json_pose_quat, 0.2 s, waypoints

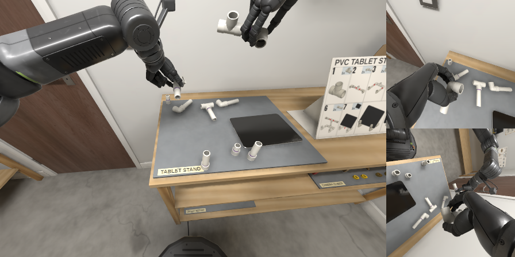R 569 -170 346, 56 -9 -83, -35 88 -33, 36, tips 15 21 124, 24 72 126, 6 71 125, -10 43 56, -22 42 50. L 607 58 198, 19 -57 -80, -70 -65 29, 27, tips 15 -26 124, 24 -67 125, 6 -68 125, -10 -43 56, -22 -42 50. Base. Head 0 35. Camera 170 0 408, 71 0 -71, 0 -100 0
{"right": {"position": [0.569, -0.170, 0.346], "rotation": [0.272, -0.219, 0.930, -0.113], "gripper": 0.036, "thumb": [0.015, 0.021, 0.124], "index": [0.024, 0.072, 0.126], "middle": [0.006, 0.071, 0.125], "ring": [-0.010, 0.043, 0.056], "little": [-0.022, 0.042, 0.050]}, "left": {"position": [0.607, 0.058, 0.198], "rotation": [0.243, 0.886, -0.339, 0.201], "gripper": 0.027, "thumb": [0.015, -0.026, 0.124], "index": [0.024, -0.067, 0.125], "middle": [0.006, -0.068, 0.125], "ring": [-0.010, -0.043, 0.056], "little": [-0.022, -0.042, 0.050]}, "base": [0.000, 0.000, 0.000], "head": [0.000, 0.610]}

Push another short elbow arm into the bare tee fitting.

{"right": {"position": [0.559, -0.174, 0.333], "rotation": [0.256, -0.167, 0.952, 0.031], "gripper": 0.021, "thumb": [0.018, 0.051, 0.115], "index": [0.023, 0.057, 0.121], "middle": [0.005, 0.056, 0.119], "ring": [-0.011, 0.043, 0.056], "little": [-0.021, 0.041, 0.051]}, "left": {"position": [0.620, 0.081, 0.249], "rotation": [0.343, 0.802, -0.400, 0.281], "gripper": 0.012, "thumb": [0.017, -0.050, 0.116], "index": [0.022, -0.056, 0.122], "middle": [0.006, -0.058, 0.122], "ring": [-0.010, -0.044, 0.055], "little": [-0.021, -0.041, 0.051]}, "head": [-0.002, 0.611]}
